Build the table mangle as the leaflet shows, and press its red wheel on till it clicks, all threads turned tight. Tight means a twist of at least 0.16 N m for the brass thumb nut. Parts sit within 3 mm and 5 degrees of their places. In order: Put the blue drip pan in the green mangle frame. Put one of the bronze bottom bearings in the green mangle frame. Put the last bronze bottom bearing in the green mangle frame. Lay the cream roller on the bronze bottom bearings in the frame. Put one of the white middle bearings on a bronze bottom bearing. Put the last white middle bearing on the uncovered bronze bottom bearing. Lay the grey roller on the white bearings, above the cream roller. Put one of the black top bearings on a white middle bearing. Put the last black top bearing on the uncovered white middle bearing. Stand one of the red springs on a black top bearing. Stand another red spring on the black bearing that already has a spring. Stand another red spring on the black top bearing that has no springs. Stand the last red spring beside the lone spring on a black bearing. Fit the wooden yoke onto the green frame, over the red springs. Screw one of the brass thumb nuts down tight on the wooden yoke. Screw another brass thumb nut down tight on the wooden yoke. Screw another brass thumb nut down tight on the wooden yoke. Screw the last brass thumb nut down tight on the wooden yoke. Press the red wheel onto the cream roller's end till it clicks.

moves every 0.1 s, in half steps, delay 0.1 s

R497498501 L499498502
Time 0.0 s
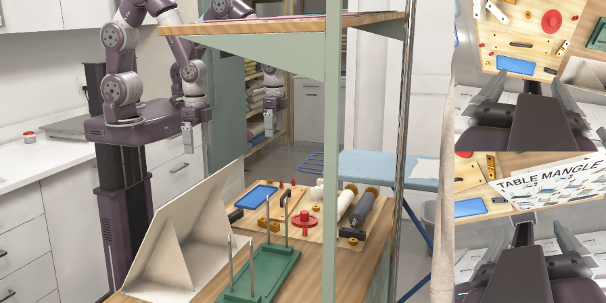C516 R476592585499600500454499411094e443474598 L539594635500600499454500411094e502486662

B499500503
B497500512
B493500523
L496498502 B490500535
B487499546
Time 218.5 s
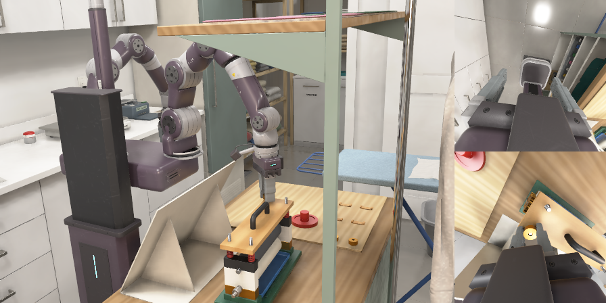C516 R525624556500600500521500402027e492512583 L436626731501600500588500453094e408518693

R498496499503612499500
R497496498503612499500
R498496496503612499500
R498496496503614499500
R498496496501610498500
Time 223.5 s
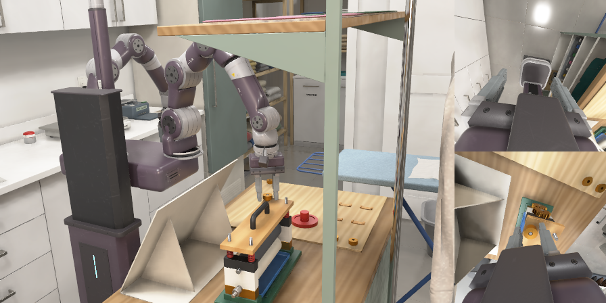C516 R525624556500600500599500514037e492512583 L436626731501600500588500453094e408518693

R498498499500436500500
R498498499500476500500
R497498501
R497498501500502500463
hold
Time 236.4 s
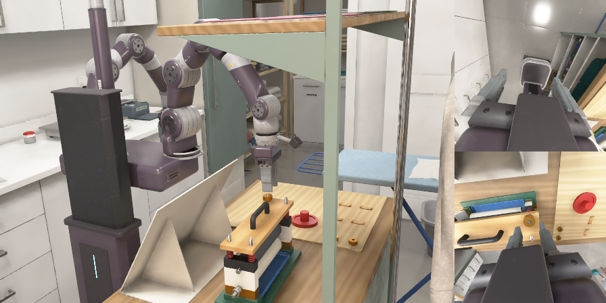C516 R529614556503600498533501594036e488507587 L436626731501600500588500453094e408518693

R593486504500418496500
R600506509502412497504
R598522512504408498500
R588532516504410498500
R582540514502410497500
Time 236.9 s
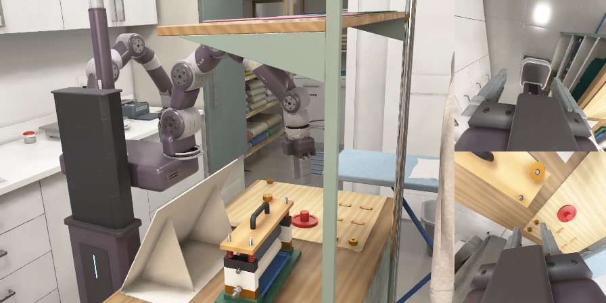C516 R553613557506600503458500591040e501514585 L436626731501600500588500453094e408518693

R575546515500410496500
R569550513498410496500
R564554510494410494500
R560556508494410494500
R556558508491410495500
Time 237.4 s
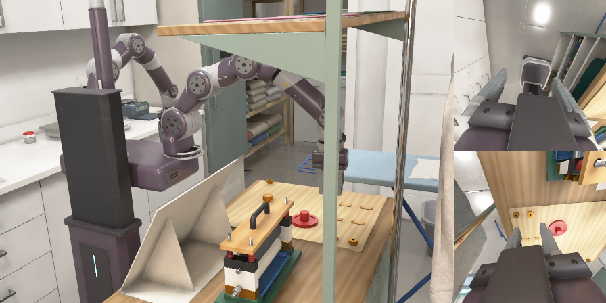C516 R573625561503600507404501528040e519530582 L436626731501600500588500453094e408518694

R551562508490410497500
R547564507490410497500
R542568504492408498500
R537568501492410498500
R525566501497420498500
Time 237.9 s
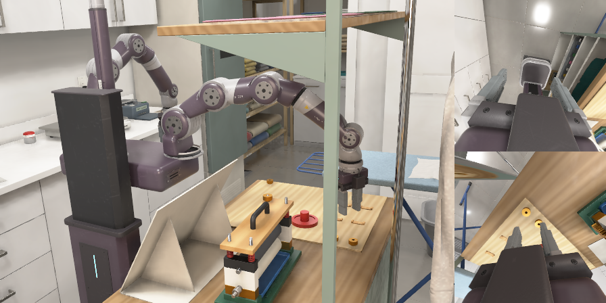C516 R588642563501600502415502447040e531549583 L436626731501600500588500453094e408518694

R516560500498432499500
R507550500498454499500
R501538498498476499500
R497526498
R497520498500498500500
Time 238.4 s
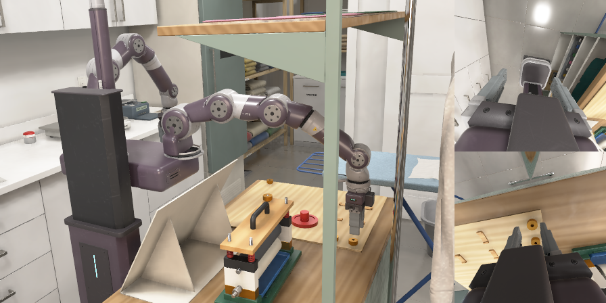C516 R592657563500600500454500411040e535565583 L436626731501600500588500453094e408518694

R496514500
R498508499
hold
R497500501
hold
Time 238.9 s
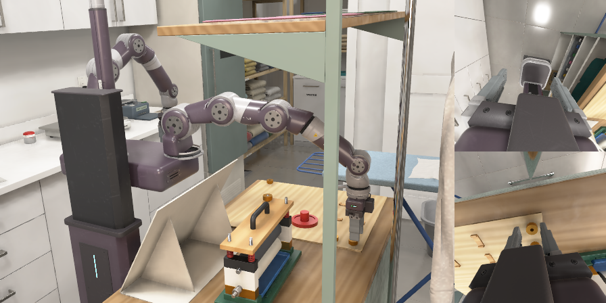C516 R592661563500600500455500411040e536568583 L436626731500600500588500453094e408518694

hold
hold
R490504501
R483512501
R486518501
R490520501
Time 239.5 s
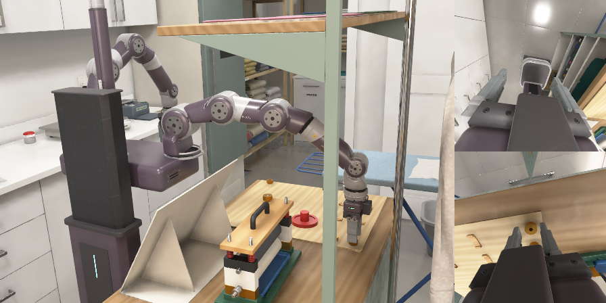C516 R590663563500600500455500411040e535567583 L436626731500600500588500453094e408518694

R496518500
R498512499
R498506499
hold
R497498501
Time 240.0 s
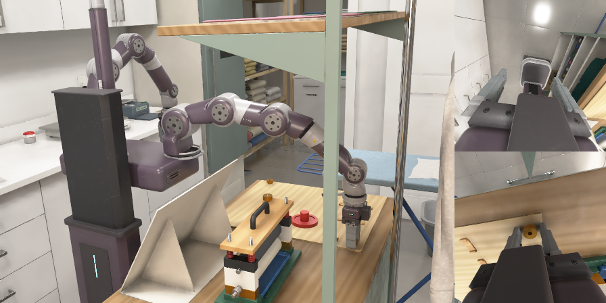C516 R590667563500600500455500411040e536570582 L436626731500600500588500453094e408518694

R497498501499500497460
hold
R498496499500500500500
hold
hold
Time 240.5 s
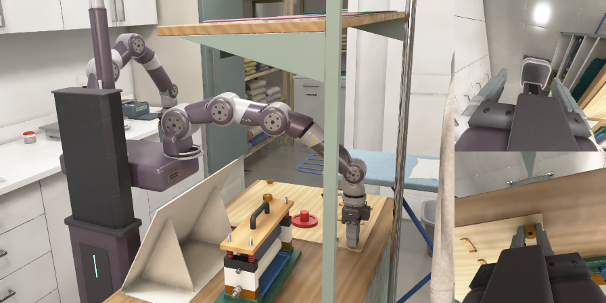C516 R590667563500600500455500411025e536570583 L436626731500600500588500453094e408518694

hold
R496476500
R494454499500496500500
R487430499500470500500
R476414497500440500500
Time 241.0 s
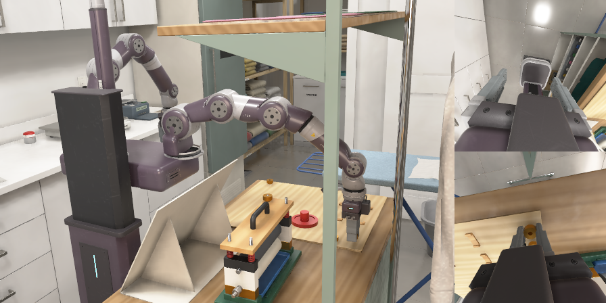C516 R589661563500600500459500409025e535566583 L436626731500600500588500453094e408518694

R468404495500420500500
R460404492500410500500
R457408490498406499500
R454410491498404496500
R450414491498406496500
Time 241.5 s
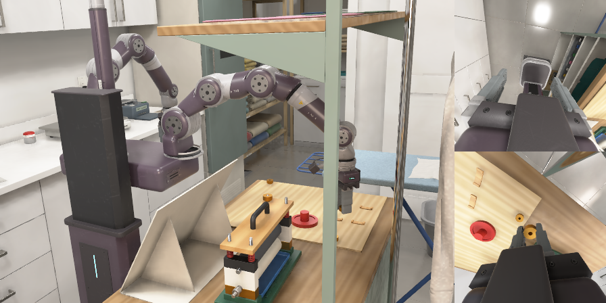C516 R581636561502600500535499406025e527542583 L436626731500600500588500453094e408518694

R446412489495404497500
R438414486492404498500
R432414485492404498500
R422418481492404498500
R416424477491406499500
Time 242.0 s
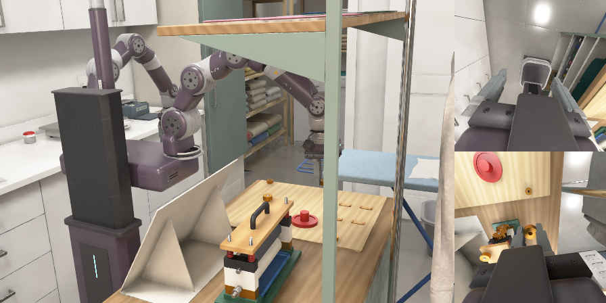C516 R565614558506600499594494468025e511521585 L436626731500600500588500453094e408518694

R408438475489408503500
R404458473490412505500
R413486474495422509500
R430512477501434510500
R455532482504450509500
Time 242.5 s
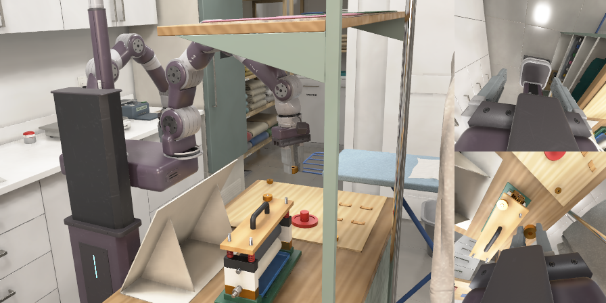C516 R542604552505600498589497545025e493509587 L436626731501600500588500453094e408518693

R474542489502464508500
R487538495501480505500
R494528499
R497512501
R496502502
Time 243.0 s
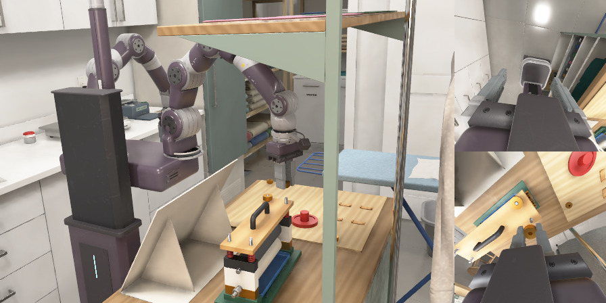C516 R538613550500600501577500564025e495512583 L436626731500600500588500453094e408518693

hold
hold
hold
hold
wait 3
R498508499
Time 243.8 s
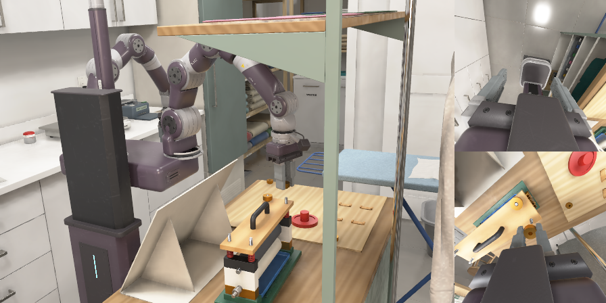C516 R537613550500600500577500564025e495512583 L436626731501600500588500453094e408518694

R500518500
R502522501497500501500
R502522501
R499520502
R499516502
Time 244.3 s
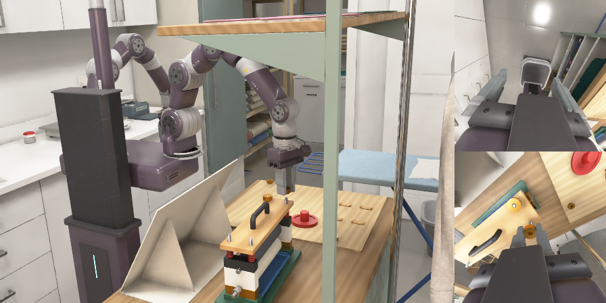C516 R538618550499600499577501564025e497514582 L436626731500600500588500453094e408518693

R497514501
R498510499
R498504499
R498500499
hold
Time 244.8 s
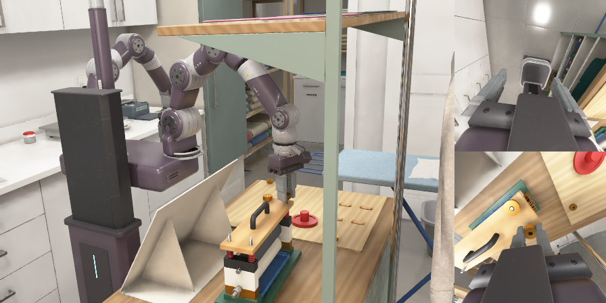C516 R538622550500600499577501564025e498516581 L436626731501600500588500453094e408518694

hold
R497506501
R497514501500508500500
R497510501500546500500
R496502500500588500500
R496502500501608498500
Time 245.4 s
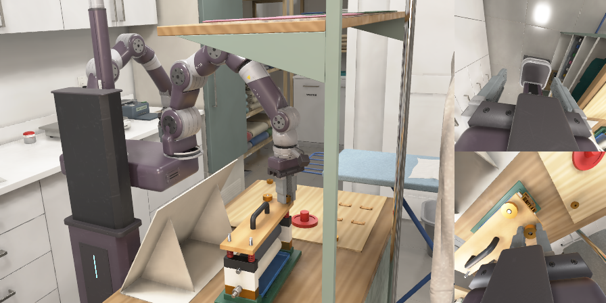C516 R538624550499600499585501553025e499517580 L436626731501600500588500453094e408518693

R497502501501612498500
R497502501501612498500
R498502499501612498500
R498502499501612498500
R498502499501612498500
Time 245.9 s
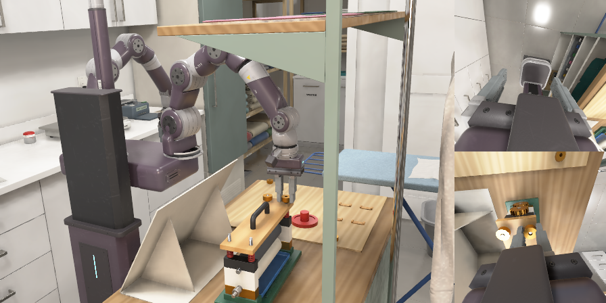C516 R538624550499600499589500455025e499517580 L436626731501600500588500453094e408518693

R498502499501612498500
R498502499501614498500
R498502499501614498500
R498502499501612498500
R499502497499612497500
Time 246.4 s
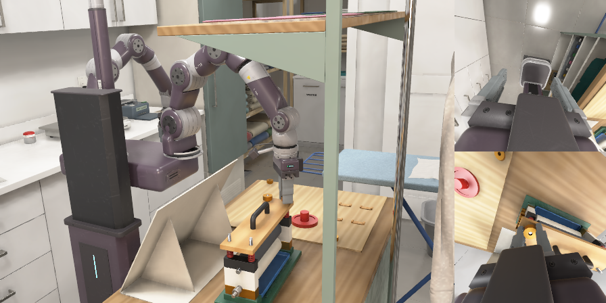C516 R538624550499600500506500400025e500517580 L436626731501600500588500453094e408518693

R499502497499614497500
R499500497501614498500
R499500497501612498500
R499500497500612500500
R498500496500612500500
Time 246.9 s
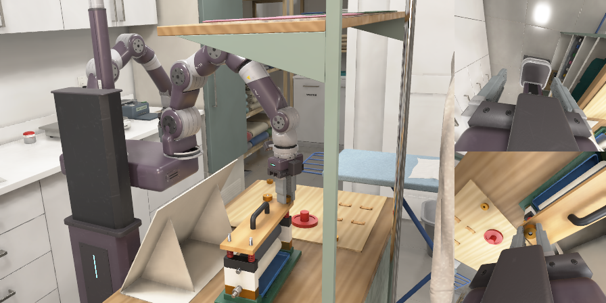C516 R538624550499600500417499445025e499517580 L436627731501600500588500453094e408518693

R498500496499612497500
R498500496499614497500
R498500496501612498500
R498500496501612498500
R498500496499612497500
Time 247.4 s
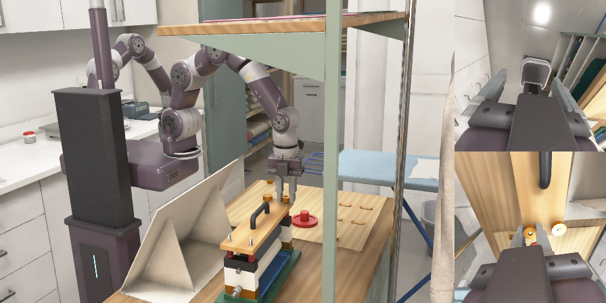C516 R538624550499600500410499544025e500517580 L436626731500600500588500453094e408518693

R497500498498614499500
R497500498500614500500
R497500498499614497500
R497500498498610499500
R497500498500604500500
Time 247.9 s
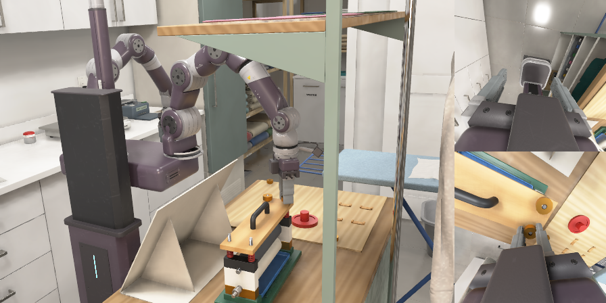C516 R538624550499600500494500600025e500517580 L436626731500600500588500453094e408518693

R497500498500568500500
R497500498500526500512
hold
hold
hold
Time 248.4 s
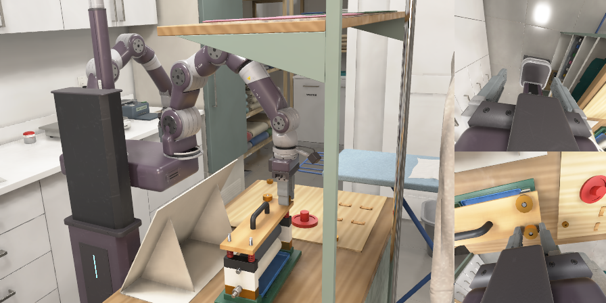C516 R538624550499600500543501591037e500517580 L436626731500600500588500453094e408518693

hold
R497498501499500497500
R497500501499492497500
R497500501500454500500
R497500501500412500500
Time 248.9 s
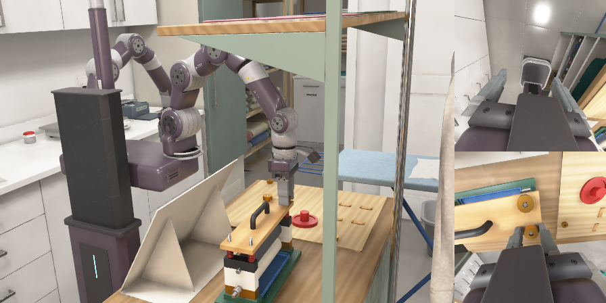C516 R538624550500600499536500593037e499517580 L436626731501600500588500453094e408518693

R497498501498392499500
R496498500498390499500
R497498501498386499500
R497498501499388502500
R497498501499390502500
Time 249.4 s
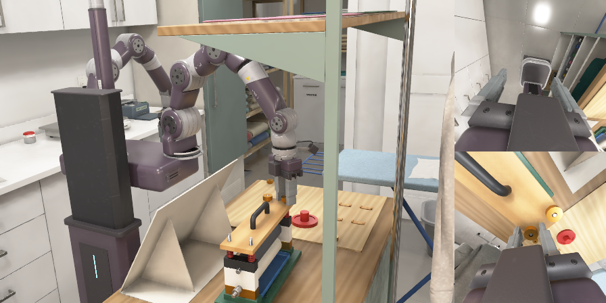C516 R538624550501600500440501580037e499517580 L436626731501600500588500453094e408518693

R498500499498390499500
R498498499498386499500
R497498501498386499500
R497498501500388500500
R497498501499388502500
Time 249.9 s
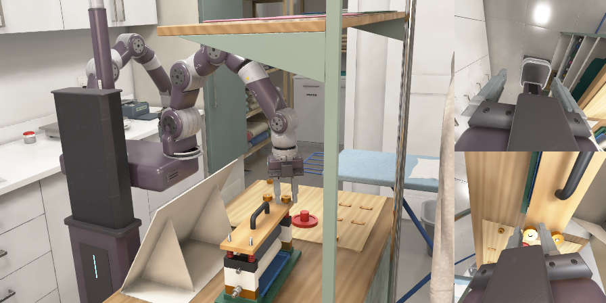C516 R538624550501600500401501489037e499517580 L436626731501600500588500453094e408518694

R497498501497388501500
R497498501498388499500
R497498501498390499500
R497498501497388501500
R498498499497388501500
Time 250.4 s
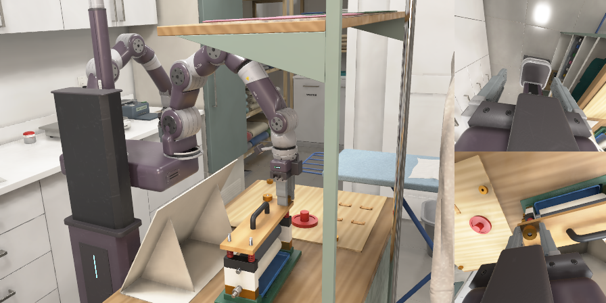C516 R538624550501600500460500409037e499517580 L436626731501600500588500453094e408518694

R498498499500390500500
R497498501500390500500
R497498501498388499500
R497498501497388498500
R497498501497388501500
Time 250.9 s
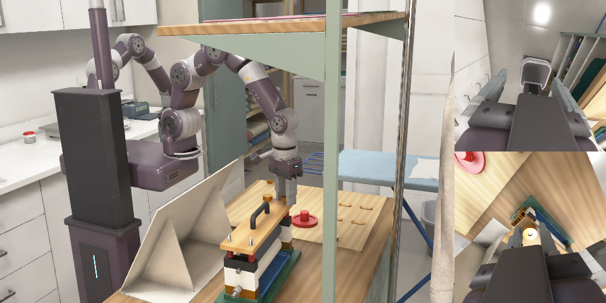C516 R538624550501600500559500419037e499517580 L436626731501600500588500453094e408518693

R497498501497386501500
R498498499498388499500
R498498499498388499500
R497498501497388501500
R497498501497390501500
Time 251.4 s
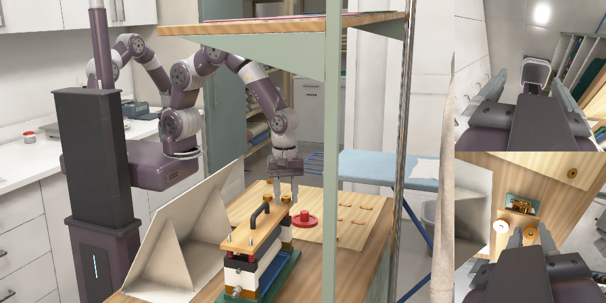C516 R538624550500600500599500511037e499517580 L436626731501600500588500453094e408518693

R497498501498398499500
R498498499500434500500
R498498499500476500500
hold
R497498501500500500463
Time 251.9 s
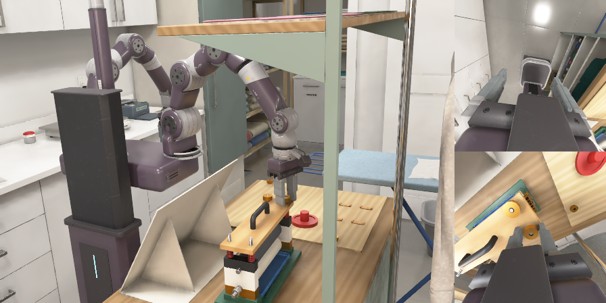C516 R538624550500600500576500566037e499517580 L436626731501600500588500453094e408518694

hold
hold
hold
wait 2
R496498500500548500500
R496498500501594498500
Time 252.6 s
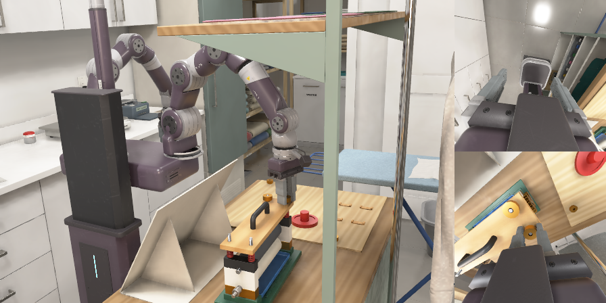C516 R538624550500600500575500566027e499517580 L436626731500600500588500453094e408518694

R496498500503610499500
R496498500503614499500
R496498500503612499500
R496498500503612499500
R498498499503614499500
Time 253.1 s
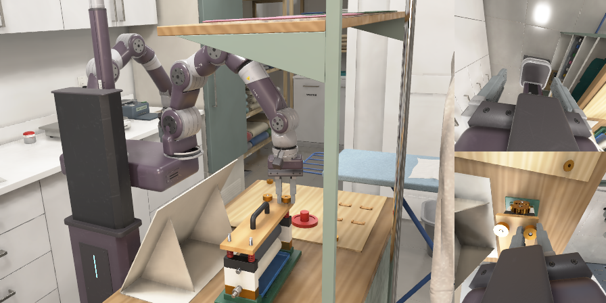C516 R538624550500600499597500476027e499517580 L436626731500600500588500453094e408518694

R498498499503614499500
R498498499501612498500
R498498499503612499500
R498498499503612499500
R498498499503610499500
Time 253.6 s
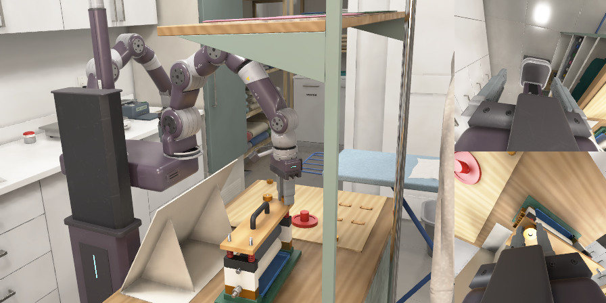C516 R538625550500600500526500404027e499517580 L436626731501600500588500453094e408518693

R498498499503612499500
R498498499503612499500
R497498498503610499500
R498498496503612499500
R498498496503612499500
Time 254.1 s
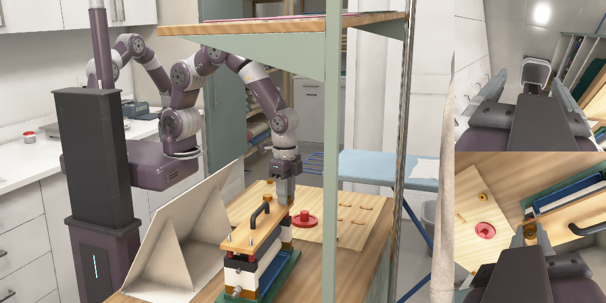C516 R538625550500600499430499429027e499517580 L436626731500600500588500453094e408518693

R498496496502612497500
R498496496501612498500
R498496496501612498500
R498496496501612498500
R498496496501612498500
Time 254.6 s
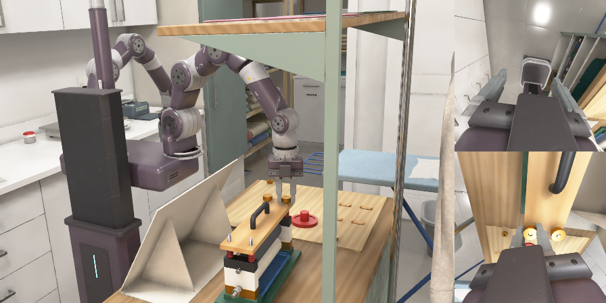C516 R538625550500600500403500525027e500517580 L437626731500600500588500453094e408518693

R495496497501610498500
R495496497501610498500
R495496497501610498500
R495496497501614498500
R495496497502614501500
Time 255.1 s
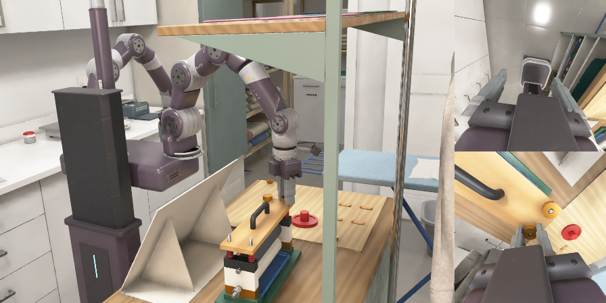C516 R538625550500600500472500596027e499517580 L437626731500600500588500453094e408518694

R495496497502604501500
R495496497500566500500
R497496498501522498510
hold
hold
